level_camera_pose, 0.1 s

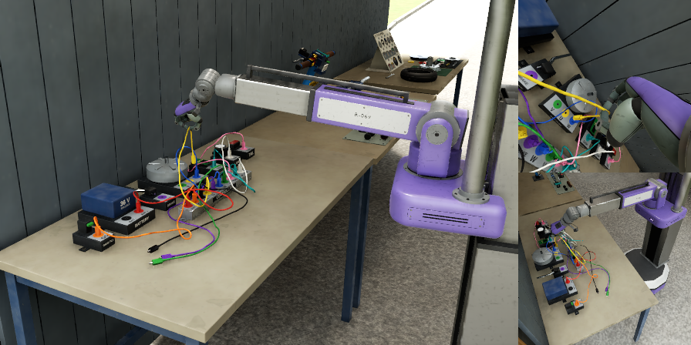R -225 559 1810, 17 91 39, -92 0 40, 0, tips 18 39 103, 20 54 103, 7 33 70, -8 29 65, -17 31 57. Base. Camera 805, 0 37 93, 100 -1 0
R444640702517591539408500540000t500500500i500500500m500500500r500500500l500500500 B500500500

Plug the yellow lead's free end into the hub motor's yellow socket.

Rt500512493i503488491r500500499l501500501
